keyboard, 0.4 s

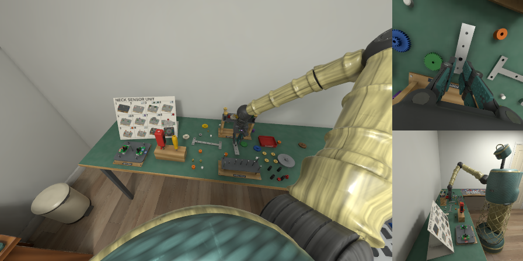R 277 669 601, 1 100 -1, -99 1 12, 18. Base. Head -24 44. Camera 725, 0 69 72, 100 0 0

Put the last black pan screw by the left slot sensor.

> a1 f17 s1
